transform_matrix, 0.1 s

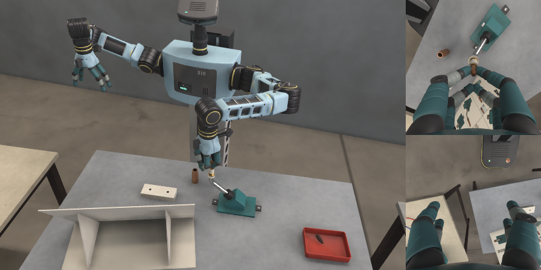R 363 -333 326, 0 0 -100, 0 100 0, 112, tips 19 -66 131, 19 66 131, -19 66 131, -19 -66 131. L 509 201 205, 0 0 -100, 67 75 0, 4, tips 18 10 130, 19 -10 131, -19 -5 131, -19 5 130. Base. Camera 1244 455 972, -73 -27 -63, -35 94 1
right matrix: -1.000 0.000 -0.002 0.363 0.000 1.000 -0.001 -0.333 0.002 -0.001 -1.000 0.326; gripper: 0.112; thumb: 0.019 -0.066 0.131; index: 0.019 0.066 0.131; middle: -0.019 0.066 0.131; ring: -0.019 -0.066 0.131
left matrix: -0.746 0.666 0.000 0.509 0.666 0.746 -0.004 0.201 -0.003 -0.003 -1.000 0.205; gripper: 0.004; thumb: 0.018 0.010 0.130; index: 0.019 -0.010 0.131; middle: -0.019 -0.005 0.131; ring: -0.019 0.005 0.130
base: 0.000 0.000 0.000

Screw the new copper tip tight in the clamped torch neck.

right matrix: -1.000 0.000 -0.002 0.363 0.000 1.000 0.000 -0.333 0.002 0.000 -1.000 0.326
left matrix: -0.178 0.984 -0.003 0.499 0.984 0.178 -0.003 0.195 -0.002 -0.004 -1.000 0.206; gripper: 0.000; thumb: 0.018 -0.009 0.120; index: 0.019 0.021 0.112; middle: -0.019 0.024 0.111; ring: -0.019 -0.021 0.111
